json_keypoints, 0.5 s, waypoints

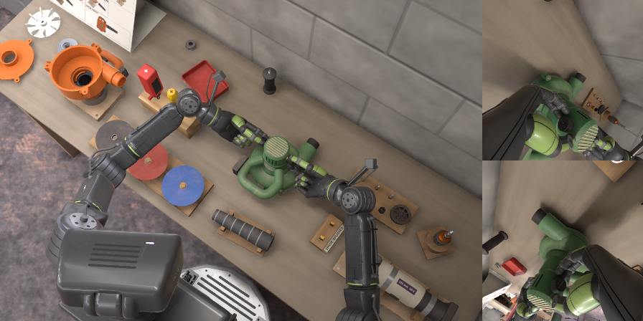R 518 -36 146, 8 100 0, 7 -1 -100, 31, tips 15 24 124, 24 70 125, 6 70 125, -10 40 63, -22 40 58. L 525 73 145, -8 -100 0, -43 4 90, 32, tips 15 -23 124, 24 -70 125, 6 -70 125, -10 -40 63, -22 -40 57. Base. Camera 92 -218 1363, 27 23 -93, 55 -83 -5
{"right": {"points": [508.2, -155.5, 146.2, 516.2, -35.6, 171.1, 519.9, -36.2, 120.1], "thumb": [15.2, 23.7, 124.1], "index": [23.9, 69.7, 125.0], "middle": [6.3, 69.9, 125.3], "ring": [-9.7, 40.5, 63.0], "little": [-22.0, 40.1, 57.6]}, "left": {"points": [535.2, 192.7, 144.5, 514.1, 74.2, 168.4, 536.3, 72.2, 121.4], "thumb": [14.6, -23.3, 124.1], "index": [24.1, -70.4, 125.4], "middle": [6.5, -70.4, 125.2], "ring": [-9.8, -39.6, 63.4], "little": [-21.6, -39.9, 57.5]}, "base": [0.0, 0.0, 0.000]}

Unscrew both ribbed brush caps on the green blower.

{"right": {"points": [508.9, -155.6, 145.9, 537.0, -37.3, 162.3, 499.0, -34.5, 128.8], "thumb": [15.2, 23.0, 124.3], "index": [23.9, 69.8, 125.0], "middle": [6.3, 69.9, 124.5], "ring": [-9.7, 40.5, 65.5], "little": [-21.6, 38.9, 59.4]}, "left": {"points": [535.9, 193.3, 143.7, 500.7, 75.8, 150.2, 551.8, 71.5, 140.0], "thumb": [14.7, -22.9, 124.3], "index": [24.1, -71.2, 125.4], "middle": [6.5, -70.6, 125.0], "ring": [-9.8, -39.6, 65.4], "little": [-20.7, -39.5, 59.3]}, "base": [-0.3, -0.6, 0.000]}
